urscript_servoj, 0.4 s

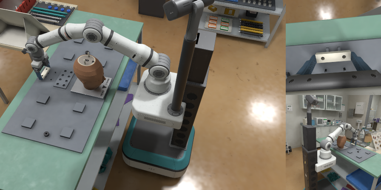R joints -9 54 63 0 63 8, 742 107 33, -1 0 -100, 1 -100 0, 91. Torso joints 415. Base. Camera -98 1051 1293, 14 -59 -79, -96 -26 3
servoj([-0.1560, 0.9370, 1.1054, -0.0016, 1.1058, 0.1452])
rq_move(44)
set_torso([0.415])
set_base([0.000, 0.000, 0.0000])

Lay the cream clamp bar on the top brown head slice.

servoj([-0.1572, 0.9040, 1.1054, -0.0016, 1.1384, 0.1463])
rq_move(65)
